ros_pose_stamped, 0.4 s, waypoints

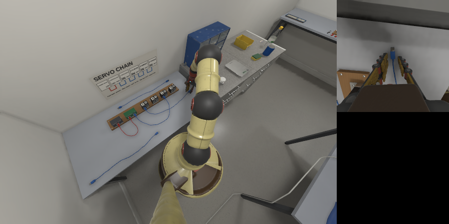R 525 -425 828, 0 0 -100, -98 -21 0, 32. Base. Camera 33 150 1728, 39 -26 -88, -55 -84 0
pose: {position: {x: 0.5254, y: -0.4254, z: 0.8276}, orientation: {x: -0.777, y: 0.630, z: 0.000, w: 0.002}}
gripper: {position: 0.0319}
base: {forward: 0.0000, left: 0.0000, turn_left: 0.000}

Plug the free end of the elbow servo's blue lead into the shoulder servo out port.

pose: {position: {x: 0.5245, y: -0.4253, z: 0.8225}, orientation: {x: -0.776, y: 0.630, z: -0.001, w: 0.002}}
base: {forward: 0.0000, left: -0.0004, turn_left: 0.000}
